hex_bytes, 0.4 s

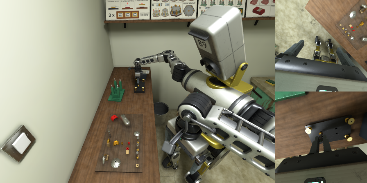R -13 711 1096, 0 100 -1, 6 1 100, 13. L 129 430 221, 0 100 0, -47 0 88, 110. Base. Camera 809, -2 61 80, 100 3 0

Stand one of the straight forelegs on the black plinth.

7F98178CF81480580FEC2800800800800800800000800800800
